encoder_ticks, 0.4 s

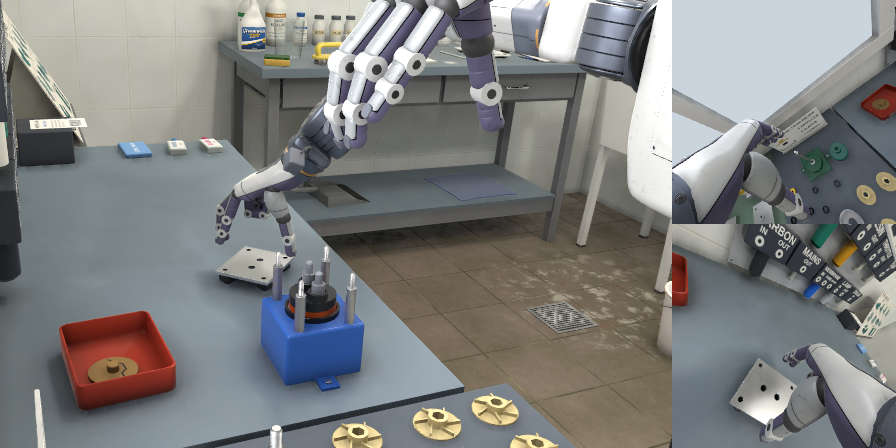R joints 96 71 -124 112 -141 66 -78, 511 -427 57, 1 -1 -100, 75 -66 2, 96, tips 15 -10 123, 23 103 125, 6 103 125, -10 40 66, -22 39 60. L joints 102 35 -72 101 71 -97 62, 572 116 390, 0 0 -100, -100 0 0, 96, tips 15 12 123, 21 -106 124, 4 -106 125, -13 -107 122, -28 -104 102. Torso joints 743. Base. Camera 819 528 505, -39 -84 -38, -92 39 6
3144,2860,640,3318,442,2794,1162,96,15,-10,123,23,103,125,6,103,125,-10,40,66,-22,39,60,3210,2443,1228,3195,2852,949,2752,96,15,12,123,21,-106,124,4,-106,125,-13,-107,122,-28,-104,102,743,0,0,2048

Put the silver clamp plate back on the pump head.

3138,2856,639,3318,438,2796,1175,96,15,-10,123,23,103,125,6,103,125,-10,40,66,-22,39,60,3211,2443,1228,3195,2852,948,2751,96,15,12,123,21,-106,124,4,-106,125,-13,-107,122,-28,-104,102,743,0,0,2048
